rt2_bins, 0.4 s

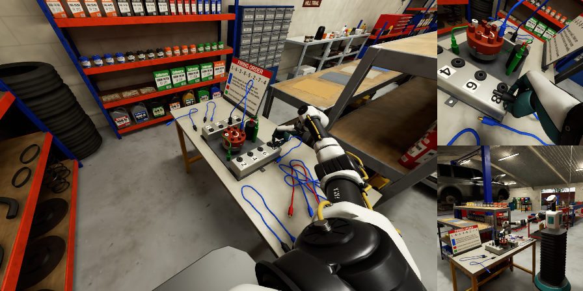R 441 -631 91, -2 23 -97, 100 9 0, 5, tips 15 33 124, 15 63 125, 6 44 72, -9 40 64, -21 39 57. Base. Head -30 42. Camera 76 -49 651, 62 -37 -69, -50 -87 1

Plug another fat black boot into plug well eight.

0 128 128 128 128 128 128 255 128 128 129 128 127 127 128 128 125 128 128 125 129 129 126 128 128 128 128 128
